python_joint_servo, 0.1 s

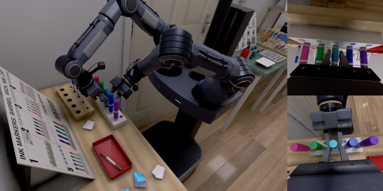R joints -13 61 -12 66 -2 89 14, 480 -126 101, -55 3 -84, 6 100 0, 28. L joints -26 75 29 105 -127 77 134, 469 -126 66, 82 -4 -57, 5 100 1, 28. Torso joints 530. Base. Camera 760 401 631, -54 -54 -65, -77 62 12
right.servo_j([-0.231, 1.057, -0.204, 1.158, -0.042, 1.547, 0.251])
right.gripper.move(0.028)
left.servo_j([-0.452, 1.316, 0.500, 1.825, -2.223, 1.336, 2.339])
left.gripper.move(0.028)
torso.move(0.530)
base.move(0.000, 0.000, 0.000)

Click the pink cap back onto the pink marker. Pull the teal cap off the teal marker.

right.gripper.move(0.003)
left.gripper.move(0.000)
